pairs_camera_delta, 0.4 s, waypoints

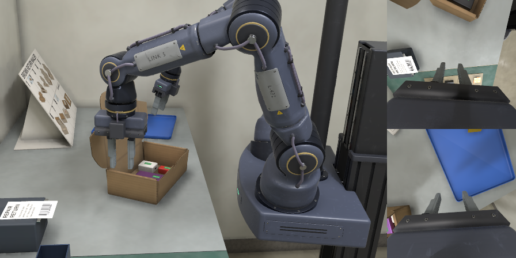R -127 -72 1607, -33 84 44, 37 -31 88, 53. L -167 78 1040, -4 93 36, 100 7 -6, 31. Base. Camera 632, 4 -93 -36

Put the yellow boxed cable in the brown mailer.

R: position x=-83 y=-25 z=+86 rotation rx=+0.4 ry=-0.1 rz=+0.3 grip=+7 | L: position x=+0 y=+0 z=+0 rotation rx=-0.1 ry=-0.3 rz=+0.0 grip=-1 | base forward=+0 left=+0 turn_left=+0.0
